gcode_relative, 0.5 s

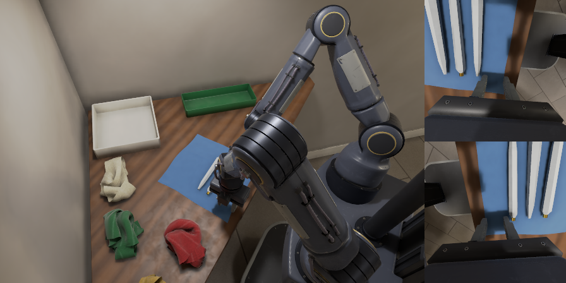R 370 -56 21, 0 1 -100, 100 0 0, 36. L 370 104 19, 0 0 -100, -100 -1 0, 36. Base. Camera 223 521 889, 28 -55 -78, -86 -50 4

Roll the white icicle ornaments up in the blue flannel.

T1 G91 G1 X-0.4 Y-0.2 Z-6.8
T2 G91 G1 X-0.3 Y0.1 Z-6.1
